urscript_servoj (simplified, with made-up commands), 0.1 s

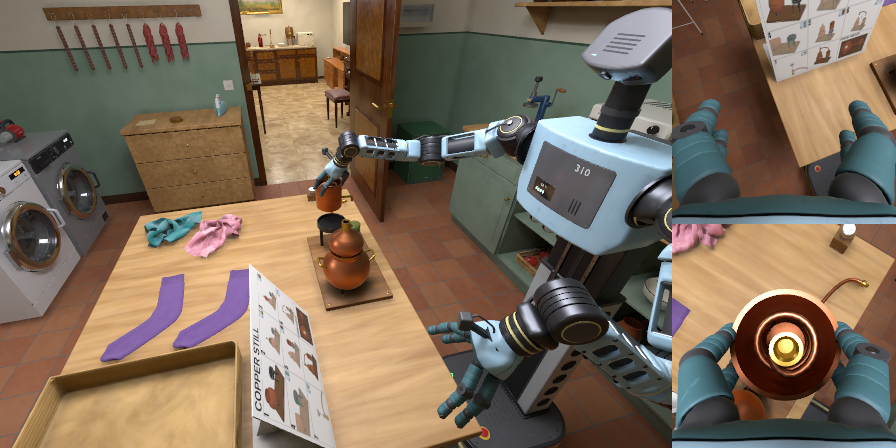R joints 47 50 -29 69 31 -87 147, 585 -546 291, 25 -42 -87, -85 -53 1, 95, tips 19 -54 131, 19 57 132, -19 55 131, -19 -52 131. L joints 23 33 -1 113 -136 93 -92, 551 281 342, 56 -22 -80, -35 -94 1, 112, tips 19 74 127, 19 -73 127, -19 -73 127, -19 73 127. Torso joints 812. Base. Camera 794 541 867, -17 -81 -57, -97 22 -2
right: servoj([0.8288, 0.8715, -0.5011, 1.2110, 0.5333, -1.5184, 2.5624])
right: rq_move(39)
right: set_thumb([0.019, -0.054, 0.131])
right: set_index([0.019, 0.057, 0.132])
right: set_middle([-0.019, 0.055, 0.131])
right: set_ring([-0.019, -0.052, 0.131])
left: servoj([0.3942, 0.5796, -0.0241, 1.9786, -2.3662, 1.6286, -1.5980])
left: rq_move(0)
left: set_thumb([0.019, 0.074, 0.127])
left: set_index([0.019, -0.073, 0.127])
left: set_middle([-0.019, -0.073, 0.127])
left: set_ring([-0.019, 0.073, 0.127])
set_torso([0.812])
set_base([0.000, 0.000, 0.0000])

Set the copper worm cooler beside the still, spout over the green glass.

right: servoj([0.8283, 0.8739, -0.4994, 1.2146, 0.5346, -1.5212, 2.5621])
right: rq_move(73)
right: set_thumb([0.018, -0.029, 0.132])
right: set_index([0.020, 0.018, 0.132])
right: set_middle([-0.019, 0.015, 0.129])
right: set_ring([-0.019, -0.013, 0.128])
left: servoj([0.3934, 0.5796, -0.0248, 1.9812, -2.3675, 1.6292, -1.5963])
left: rq_move(1)
set_base([0.001, 0.010, -0.0041])
